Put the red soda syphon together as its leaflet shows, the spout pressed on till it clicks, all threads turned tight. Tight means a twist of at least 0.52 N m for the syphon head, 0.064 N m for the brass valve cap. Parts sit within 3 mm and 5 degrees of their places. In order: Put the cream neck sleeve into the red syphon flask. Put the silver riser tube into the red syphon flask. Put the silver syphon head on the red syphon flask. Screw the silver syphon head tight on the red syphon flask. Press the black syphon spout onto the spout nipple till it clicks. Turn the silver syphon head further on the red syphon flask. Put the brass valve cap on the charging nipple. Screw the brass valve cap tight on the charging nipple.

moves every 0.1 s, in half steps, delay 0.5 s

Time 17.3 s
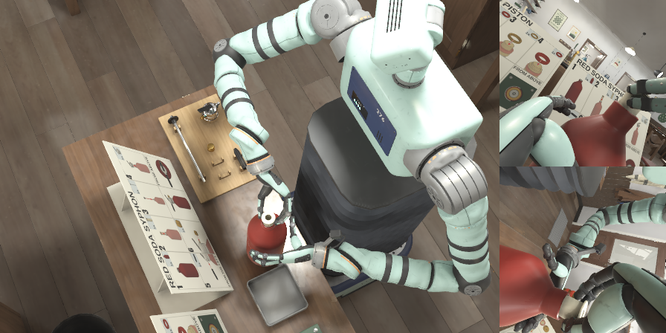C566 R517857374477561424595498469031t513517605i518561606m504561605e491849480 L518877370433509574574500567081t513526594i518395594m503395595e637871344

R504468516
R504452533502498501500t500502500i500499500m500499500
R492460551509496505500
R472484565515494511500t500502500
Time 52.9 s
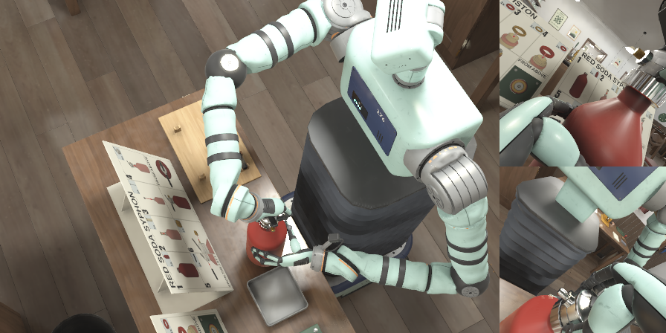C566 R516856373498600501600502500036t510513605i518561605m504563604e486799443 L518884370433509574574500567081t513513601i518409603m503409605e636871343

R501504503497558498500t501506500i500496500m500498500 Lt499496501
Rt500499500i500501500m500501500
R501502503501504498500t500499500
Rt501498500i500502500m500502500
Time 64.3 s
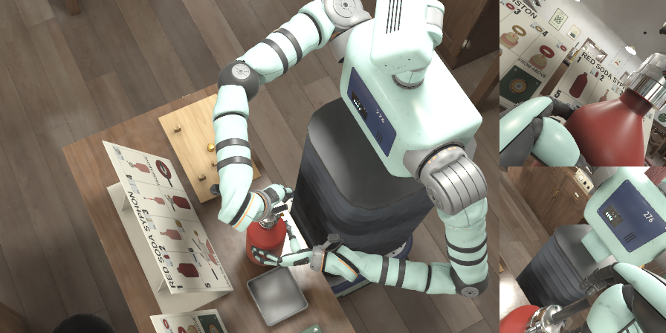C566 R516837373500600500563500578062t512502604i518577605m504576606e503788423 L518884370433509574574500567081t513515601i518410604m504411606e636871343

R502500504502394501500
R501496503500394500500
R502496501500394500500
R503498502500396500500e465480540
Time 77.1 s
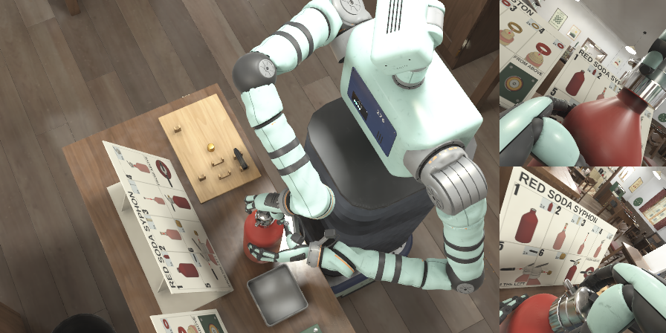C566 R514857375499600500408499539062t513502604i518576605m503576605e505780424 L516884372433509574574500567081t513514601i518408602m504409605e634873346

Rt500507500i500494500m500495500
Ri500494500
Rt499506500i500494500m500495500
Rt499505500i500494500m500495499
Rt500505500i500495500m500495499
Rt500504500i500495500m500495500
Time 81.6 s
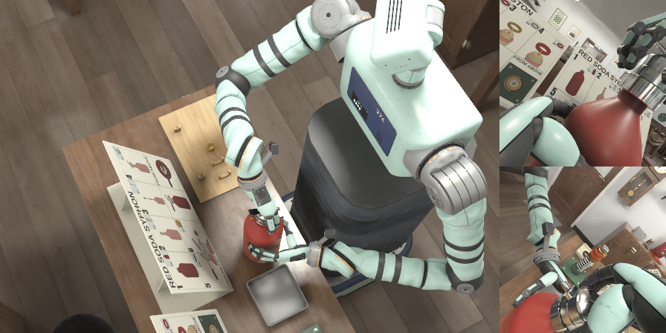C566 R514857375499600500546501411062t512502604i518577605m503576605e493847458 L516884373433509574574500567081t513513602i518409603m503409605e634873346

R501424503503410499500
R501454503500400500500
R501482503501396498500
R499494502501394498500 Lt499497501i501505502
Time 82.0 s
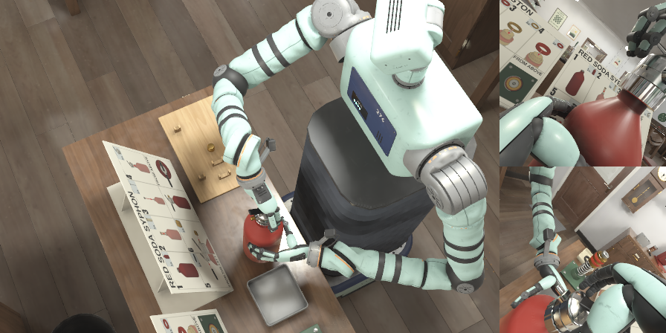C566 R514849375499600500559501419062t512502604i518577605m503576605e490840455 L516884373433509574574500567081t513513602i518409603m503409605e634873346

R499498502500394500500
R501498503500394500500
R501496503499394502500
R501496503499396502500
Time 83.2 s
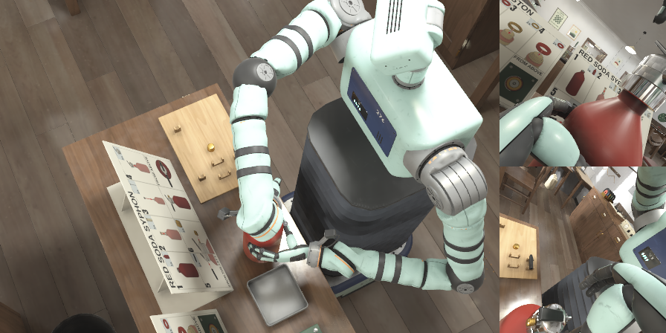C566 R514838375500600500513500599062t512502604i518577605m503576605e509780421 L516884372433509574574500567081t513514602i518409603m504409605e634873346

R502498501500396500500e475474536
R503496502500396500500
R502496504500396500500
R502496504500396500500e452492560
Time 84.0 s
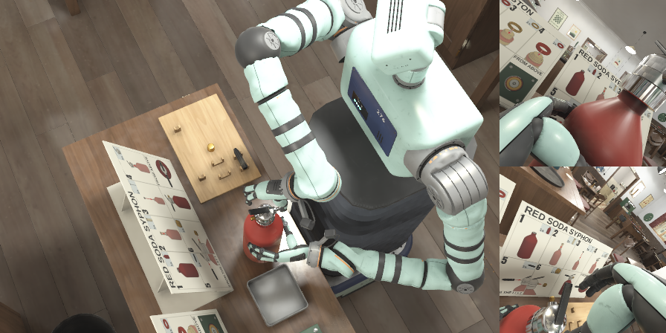C566 R514838374499600500400499505062t512502604i518577605m503576605e504765433 L516884372433509574574500567081t513514602i518409603m504409605e634873346

R500504504501396498500
R498538503499408497500
R496572502499424497500
R498578503499448497500 Li499504501
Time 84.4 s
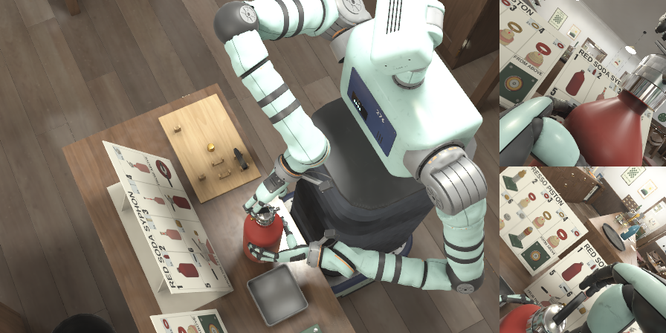C566 R514838375498600501428500430062t512502604i518577605m503576605e493767449 L516884372433509574574500567081t513514602i518409603m504409605e634873346

R499568502499472497500
R499544502501488498500
R499518502
hold
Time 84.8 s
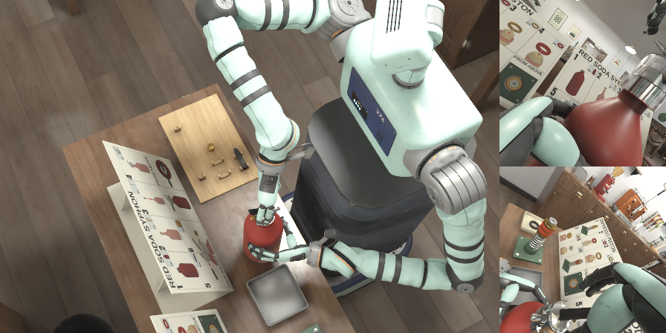C566 R514847375498600500492500400062t512502604i518577605m503577605e483778460 L516884372433509574574500567081t513514602i518409603m504409605e634873346

hold
hold
R500498504t500501500
Rt500506500i499497500m500498500
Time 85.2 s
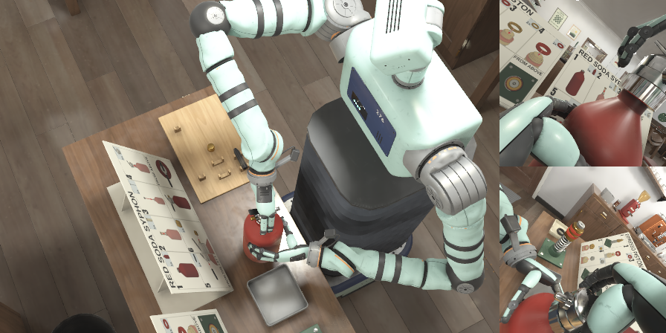C566 R514857375499600500505501400062t512502604i518577605m503576605e481786459 L516884372433509574574500567081t513514602i518409603m503409605e634873346

R500496504t500503500i499498500
Rt500505500i500495500m500495500
Rt500505500i500496500m500495500
R501498503i500496500m500495500
Rt500504500i500495500m500495500
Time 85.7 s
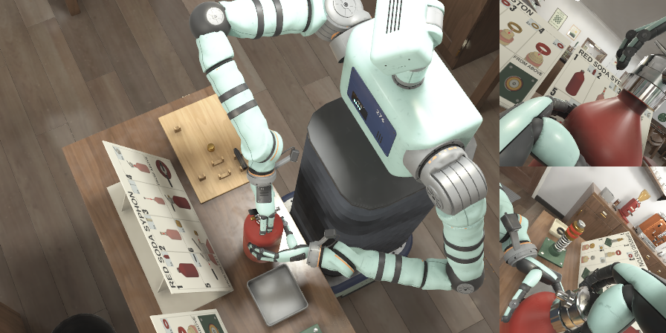C566 R514858375499600500505501400060t512504604i518576605m503576605e481786459 L516884372433509574574500567081t513514602i518409603m503409605e634873346

Rt500504500m500495500
Rt500504500i500495500m500495500
Rt500504500i500500499m500495500
Rt500504500i500501500m500501500
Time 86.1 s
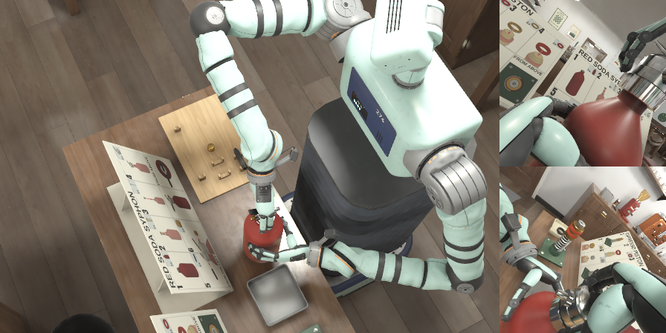C566 R514857375499600500505501400049t513509604i518571605m503571605e481786460 L516884372433509574574500567081t513514602i518409603m503409605e634873346

Rt500502500i500498500m501500500
Rt500506499i500494500m501498500
R501498503500506500500m500496500
R501500503500546500500m500495499e501516487
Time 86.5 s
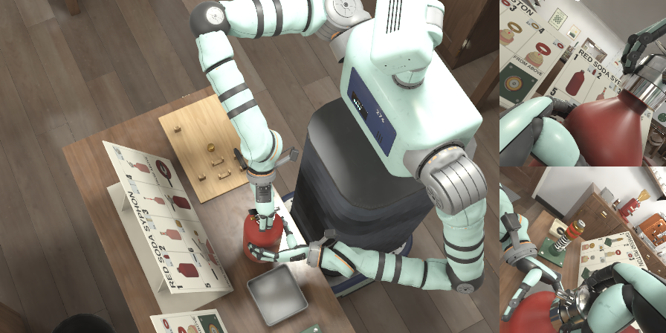C566 R514857375499600500505501400041t513513604i518568605m503566605e481786460 L516884372433509574574500567081t513514602i518409603m503409605e634873346

R502500501500592500500t501505499
R502498501497612501500
R503498499497614501500t503506500m500497500
R501498498499614502500
R500498500501614503500
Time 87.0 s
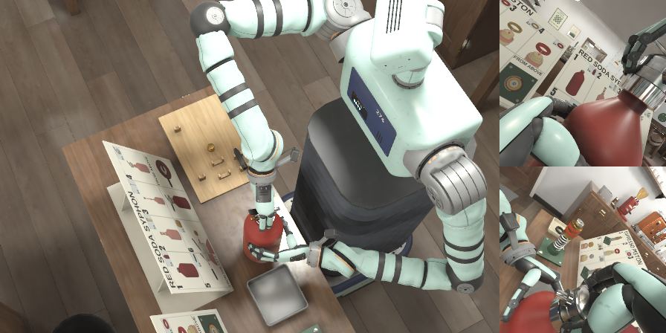C566 R514857375499600501490501401039t512515604i518567605m503566605e481787459 L516884372433509574574500567081t513514602i518409603m503409605e634873346

R499500502501614503500
R499500502499614502500t504508499i499498500m500499500e551514432
R499498502499614502500
R499500502499616502500
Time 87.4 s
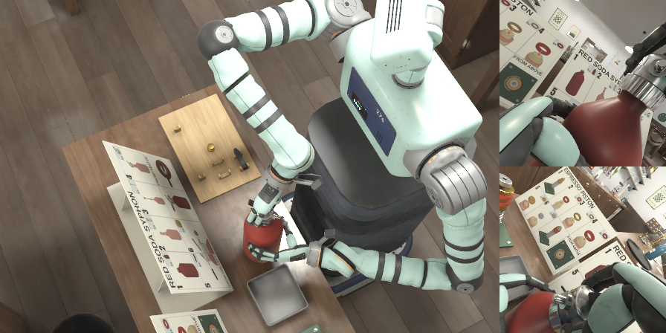C566 R514857375500600500418500443039t511514604i518565605m504564605e489785442 L516884373433509574574500567081t513514602i518409603m503409605e634873346

R501500503499616502500t505509499
R500500504499614502500e524538470
R498500503500614500500t505510499i500497500m500498500
R498500503500614500500t505512498i500495499m500496499
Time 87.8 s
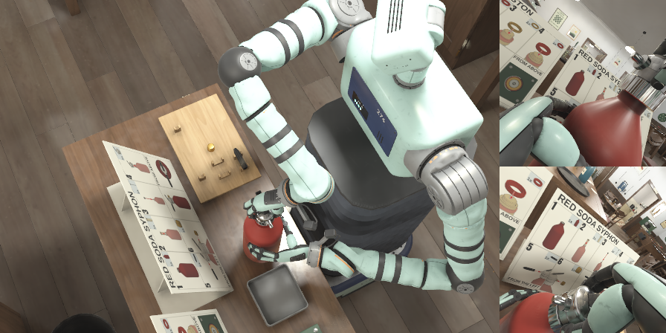C566 R513857375500600500403500526039t511513604i518565605m504564605e500786427 L516884372433509574574500567081t513513602i518409603m503409605e634873346

R500500504499614502500
R500500504497614501500t505514498i500493499e479540516
R499500506498614499500
R499500506498614499500t505516497i499492499m500495499
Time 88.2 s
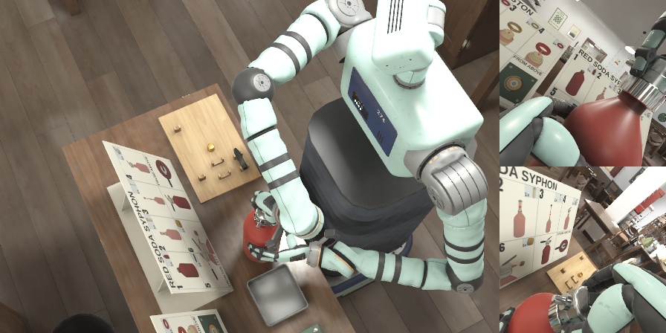C566 R513857375499600500458500591039t511514604i518565605m503564605e505793421 L516884372433509574574500567081t513513602i518409603m503409605e634873346

R500500504497614501500
R500500504498606499500t505518497i499490499m500494499e462600561
R499500506501566498500t505519496
R499500506500526500500t505520496i500489498
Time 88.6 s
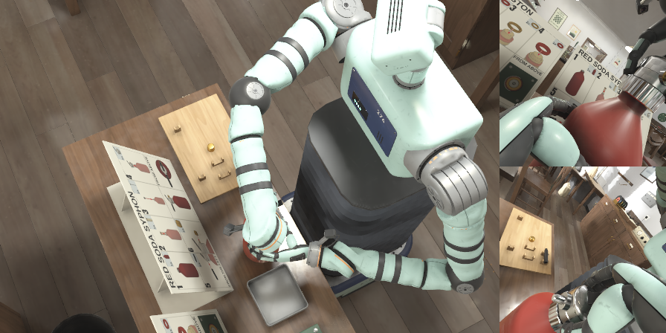C566 R514858375499600500542500591038t512514604i518565605m503564605e501803423 L516884373433509574574500567081t513513602i518409603m504409605e634873346

R501500503
hold
Rt505523494i499487497m500493498
R500504504t505524493i499486497m500492498
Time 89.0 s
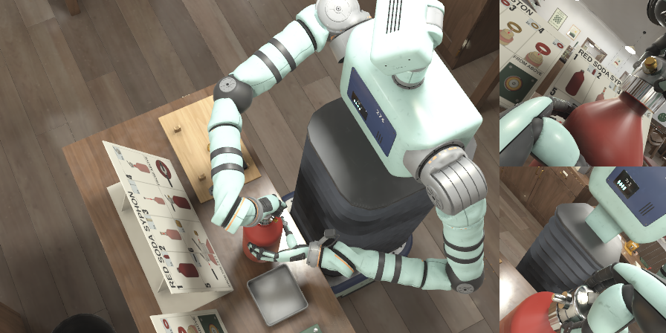C566 R513858376499600501591500542037t513515604i517565605m503564605e494820434 L516884373433509574574500567081t513514602i518410603m504409605e634873346

R500508504t505525493
Rt505526493i500485497
Rt505527493
Rt505528492i500484497m501492499
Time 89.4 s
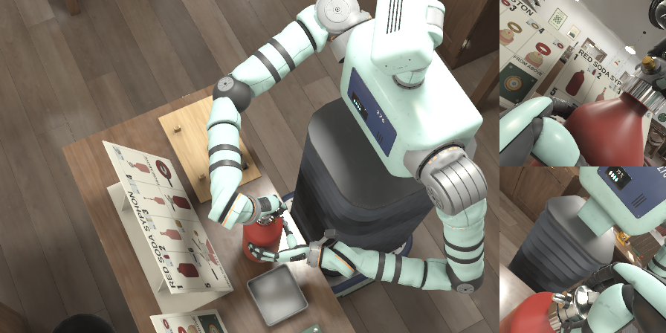C566 R513858375499600501592501539037t513515604i518564605m503564605e493820435 L516884372433509574574500567081t513513602i518410603m504409605e634873346

Rt505529491i500483496m501491498
Rt505530490
hold
Rt505532490i499481496m500490498 Lt500494501i501505502m499504500
Rt505533489i499481495 Lt500485503i500511503m499507501
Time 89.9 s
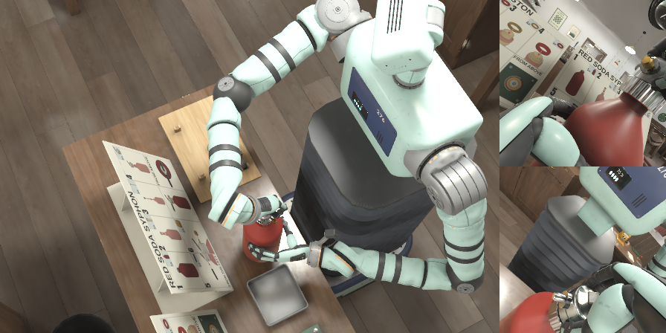C566 R513858375499600500592501539036t513515604i518564605m503563604e493821435 L516884373433509574574500567081t513513602i518410603m504409605e634873346

Lt500476504i500518504m499511501
Rt506535488i499479495m501489498 Lt500476503
Rt506536487 Lt500474504i500519504m500512501
Rt506536486i500478494m501488497
Rt506537486i500477494
Rt506538485i499476493m501487497
hold
R500508504499502502500t506539483i499475492
R499508506499520502500
R498508508500542500500
R498508508500550500500
R499508506499550502500
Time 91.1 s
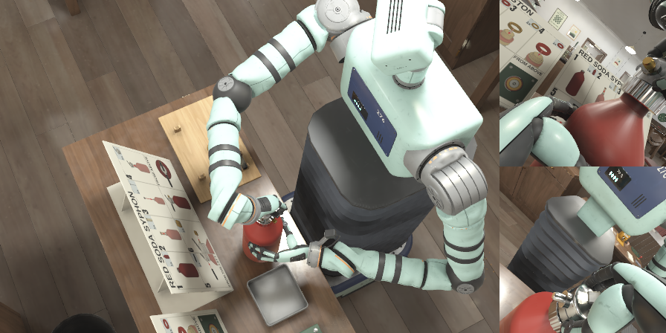C566 R513858376499600500592500539036t513515604i517564605m503563605e493821435 L516884372433509574574500567081t513513602i518411604m503411605e634873346

R500508504499550502500
R500508504499552502500
R500508504499552502500e504544533
R500508504502550501500
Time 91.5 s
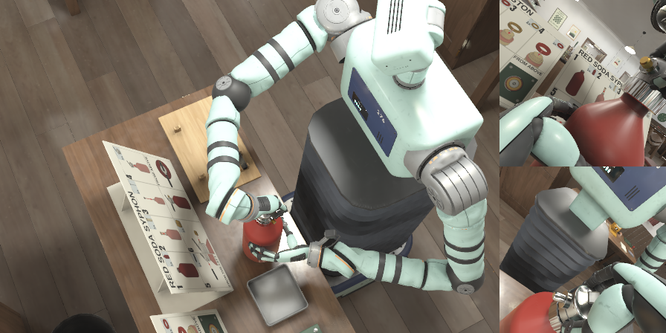C566 R513858376500600500598500519036t512516604i517564605m503564605e492828440 L516884372433509574574500567081t513512602i518411604m503411605e634873346

R500508504502550501500
R500508504501548503500
R500508504501530503500
Rt511539484m500485496
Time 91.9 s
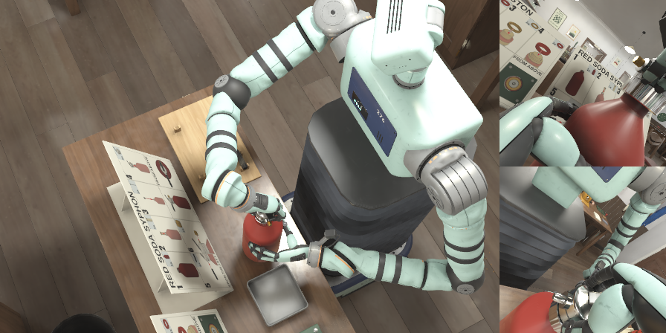C566 R513858376500600500598500481036t511516604i517564605m503564605e493838447 L516884372434509574575500567081t513512602i518411604m503411605e634873346

R500508504502504501500
Lt501475503i499519503
R500508504501504503500t513539483i499476493
R500508504501512503500
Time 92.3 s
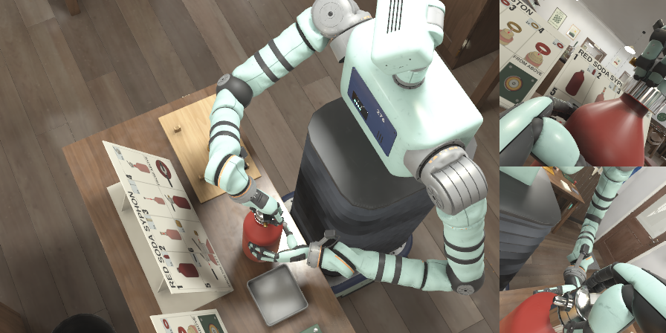C566 R513858376500600500586500449036t508516604i517564605m503564605e495844451 L516884372434509574575500566081t513512602i518411604m503411605e634873345

R500508504502522501500
R500508504503526502500t514539483
R500508504503528502500e501512514
R501508503502530501500e502512517
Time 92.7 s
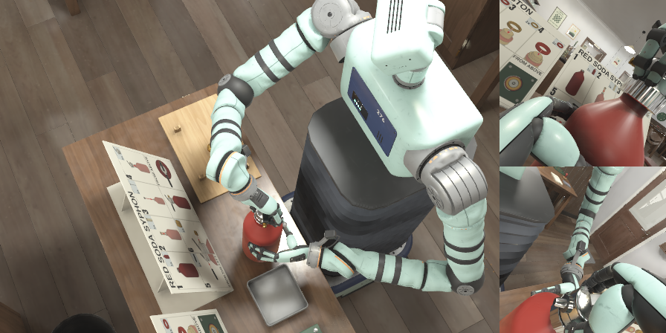C566 R513858376500600499585500448036t508516604i517564605m503564605e495845452 L516884372434509575575500566081t513512603i518411604m503411605e634873345

R500508504502530501500t516540483e502510517
hold
Rt519540483
R501506503503506502500
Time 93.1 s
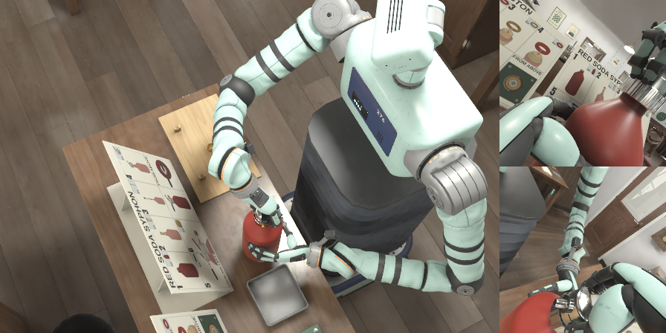C566 R513858376500600500577500436036t507516604i517564605m503564604e496848454 L516884372434509575575500566081t513511603i518410603m503410605e633873344

hold
Rt520540482
R501506503501506503500
R501508503501514503500e497502510
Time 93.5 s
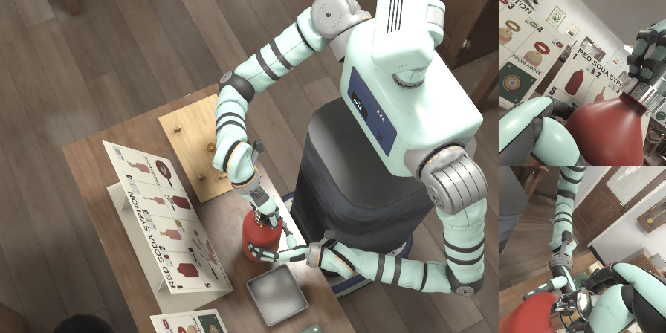C566 R513858376500600499568499426035t506516604i518563605m503565604e496848456 L516884372435509575575500566081t513511603i518410603m503410605e633872344

R501508503503522502500t521541481e492498514
R500506504503528502500e491498516
R501508503502530501500e494500515
R499508502502520501500
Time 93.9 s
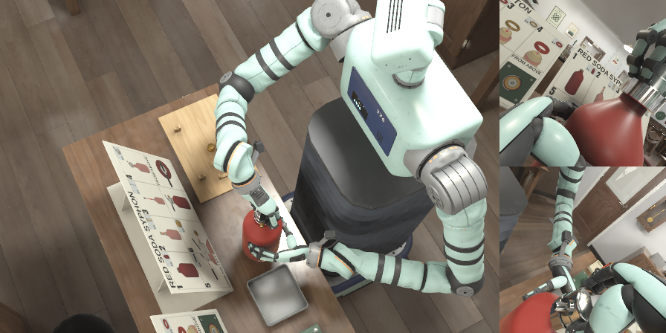C566 R513858376500600499567499426035t506516604i518563605m503564604e496849456 L516884372435509575576500566081t513511603i518410603m503410605e633872344

Rt509538483 Lt501477503i499521504m501514501
hold
hold
R501498503500500500500
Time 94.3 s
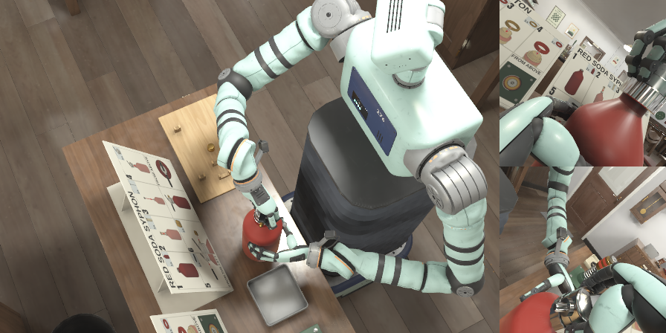C566 R514858376499600499556500417035t515516604i518562605m503565604e494848459 L516884372435509575576500566081t513511603i518410603m503410605e633872344

Rt507538483
R500498500
hold
R502496504500500500500
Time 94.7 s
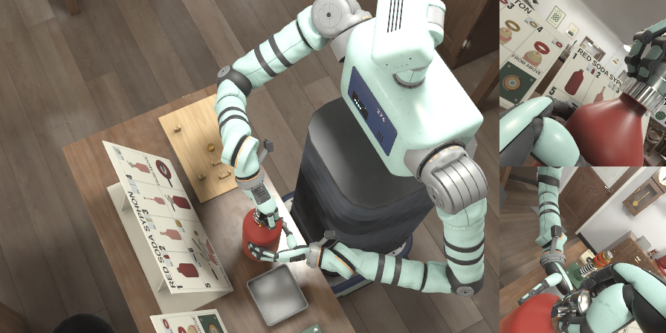C566 R514858376500600499553499415034t518517604i518562605m503565604e494848459 L516884372435509575575500566081t513511603i517410603m503410605e633872344

Rt505538484
hold
R502496501
hold
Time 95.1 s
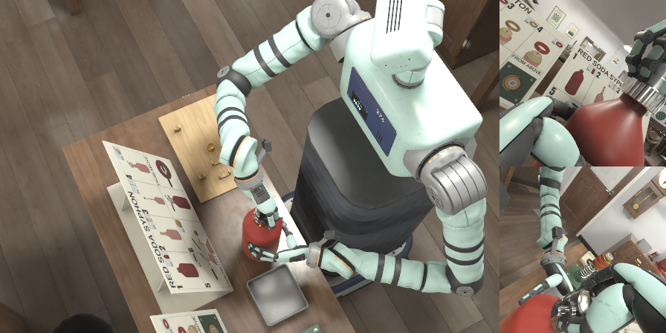C566 R514858376500600498555498416034t518517604i518562605m502564605e494848459 L516884372435509575575500566081t513511603i517411604m503410605e633872344

Rt502520495i499488498m501492499
Rt501500500i500500501m500499500 Lt500477503
Rt501499500i500501500m500501500
Rt501500500i500502500m500502500
Rt501500499i500502499m500502499
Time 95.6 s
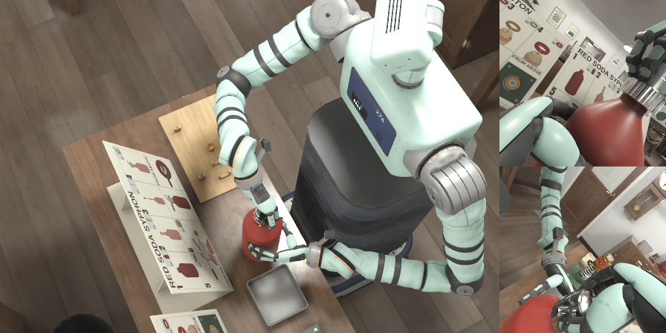C566 R514858377501600498556498417034t518517604i518562605m502564605e494848459 L516884372434509575575500566081t513511603i517411604m503410605e634873344

Rt501499500i500503500m500503500
Rt499491499i500509500m500508500
Rt497485499i500513500m501513500
Rt496488500i500510500m501510500
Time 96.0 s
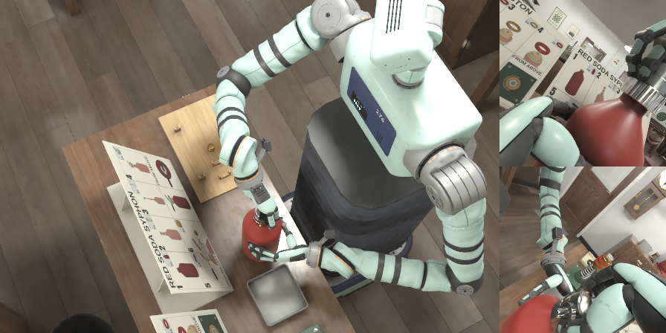C566 R514858376501600498555498417038t517514605i518564606m502566605e494848459 L516884372434509574575500566081t513511603i517411604m503410605e634873345

R501498503t497495500i500503500m501504500
Rt498501501m501499501
Ri500499500m500498500
Rm500498500
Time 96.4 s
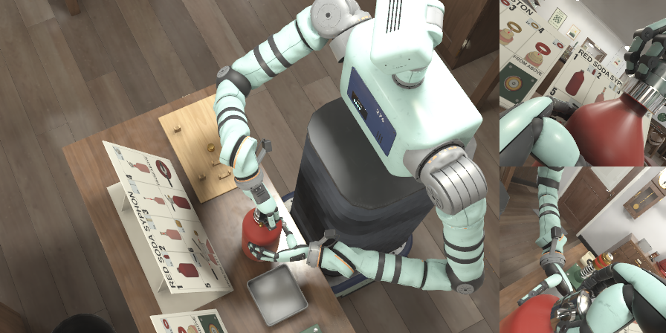C566 R514858376501600498555498416050t517509604i518570606m502572605e494848459 L516884372434509574574500567081t513511603i517411604m503410605e634873346

hold
hold
Lt500489503i500510503m500507501
Lt499500500i500501500m500500501
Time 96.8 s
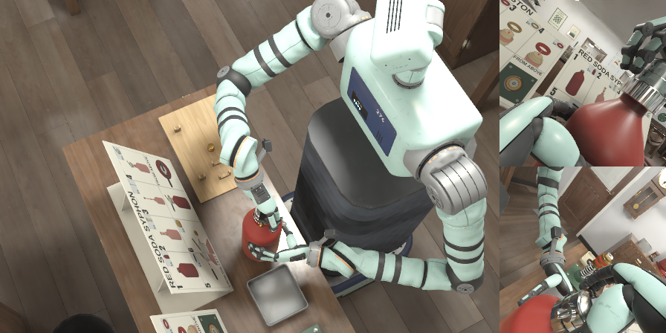C566 R514858376501600498555498416063t513502605i518576605m503577605e494848459 L516884372433509574574500567081t513511603i517411604m503410605e634873346

Lt500501500i500499500m500499500
Li500498499m500498499
Lt500501500i500498499m500498498
Lt500501499i500498498m500497498
Lt501508496i500491494m500492495
Lt505513491i500483487m500487491
Lt499513491i500481485m500488492
Lt498506495i501489491m501494496
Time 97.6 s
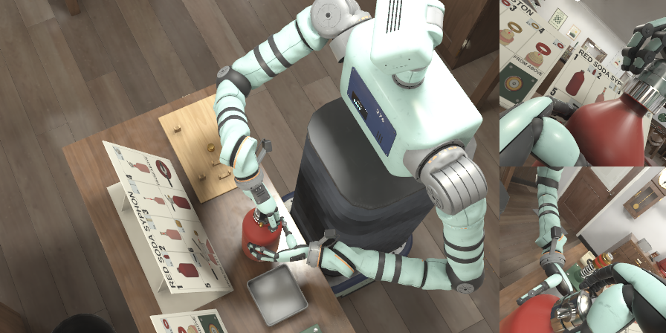C566 R514858376501600498555498416062t513502605i518576605m503576605e494848459 L516884372433509574574500567081t512514602i517408603m503408605e634873346

Lt496501499i501499499
Lt499499501i500505504
Lt500499500m500500499
hold
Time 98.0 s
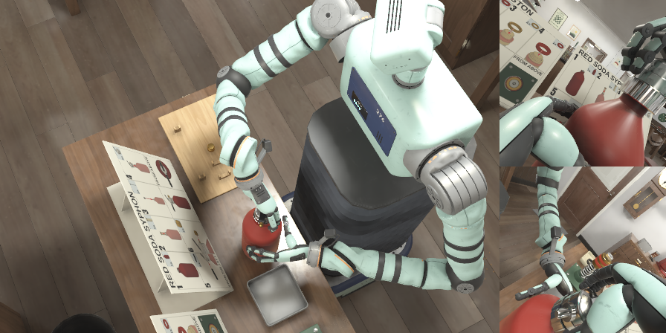C566 R514858376501600498555498416062t513502605i518576605m503576605e494848459 L516884373433509574574500567081t515526595i517394594m503396597e634873346

R499486502500484500500 L508496493
R498468499502458501500 L522496478
R497444498503442502500i500499500m500499500 L531498467
R498418499502442501500t500506500i500496500m500497500 L533498466
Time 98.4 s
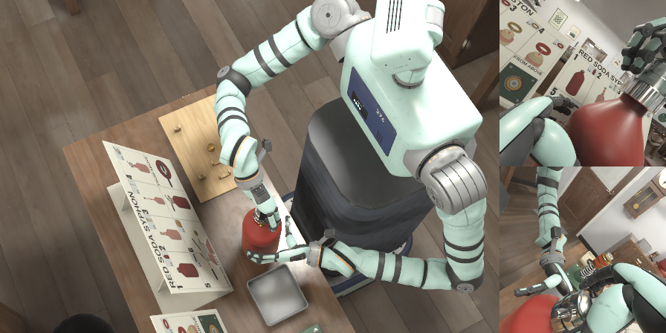C566 R514858376501600498555498416062t513502605i518576605m503576605e494848459 L516884373433509574574500567081t512527594i518394594m504395596e634873346

R509422524497448501500t500503500i500496500m500495500 L534494464t501499501i500501501
R524452567490454497500t500508500i500491500m500490500 L534490464500502500500t501495503i500504503m500502501
R530486596487458495500t500510500i500488500m500488500 L526474471500508500500t500499501i500502502
R528516608485464494500t500510500i500493500m500495500e497548577 L509448480497514501500t500495503i500507504m500507505
